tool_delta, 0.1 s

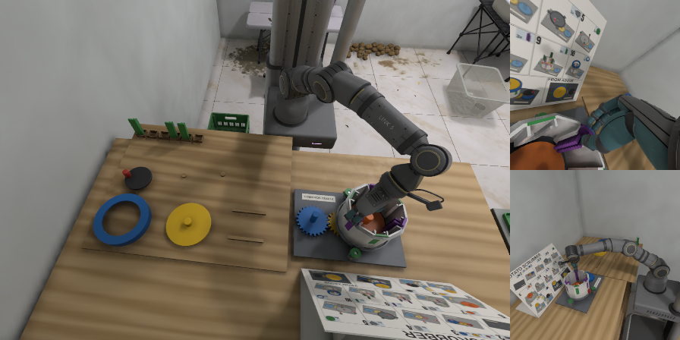R 268 617 241, 0 100 3, -92 1 -40, 16, tips 12 25 105, 20 54 105, 5 54 105. Base. Camera 1621, 0 85 53, 100 0 0

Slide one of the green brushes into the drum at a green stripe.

R484511475501500496503t501498500i500502500m501502500
